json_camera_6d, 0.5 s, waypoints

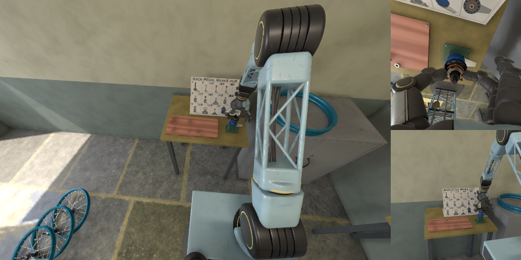R 279 -86 1011, -1 60 80, 100 -5 5, 33, tips 0 -30 157, 30 95 176, 0 26 158, -30 95 176. Camera 868, 0 -61 -79
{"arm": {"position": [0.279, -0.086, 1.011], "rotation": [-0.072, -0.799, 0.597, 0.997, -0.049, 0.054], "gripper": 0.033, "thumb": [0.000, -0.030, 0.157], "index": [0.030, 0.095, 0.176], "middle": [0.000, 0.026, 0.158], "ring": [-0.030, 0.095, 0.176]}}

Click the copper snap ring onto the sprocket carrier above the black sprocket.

{"arm": {"position": [0.279, -0.075, 1.025], "rotation": [-0.073, -0.795, 0.603, 0.997, -0.053, 0.051], "gripper": 0.018, "thumb": [0.000, -0.012, 0.150], "index": [0.030, 0.095, 0.176], "middle": [0.000, -0.001, 0.145], "ring": [-0.030, 0.095, 0.176]}}
